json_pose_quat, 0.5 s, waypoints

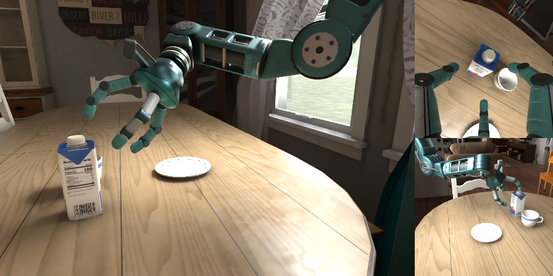R 546 -204 134, 70 7 -71, 10 -100 0, 103, tips 0 -60 152, 52 30 153, -52 30 153. Camera 532 282 241, -29 -92 -25, -95 31 -1
{"arm": {"position": [0.546, -0.204, 0.134], "rotation": [0.019, -0.924, -0.044, -0.380], "gripper": 0.103, "thumb": [0.000, -0.060, 0.152], "index": [0.052, 0.030, 0.153], "middle": [-0.052, 0.030, 0.153]}}

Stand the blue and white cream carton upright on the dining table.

{"arm": {"position": [0.598, -0.208, 0.094], "gripper": 0.099, "thumb": [0.000, -0.056, 0.153], "index": [0.049, 0.028, 0.153], "middle": [-0.049, 0.028, 0.153]}}
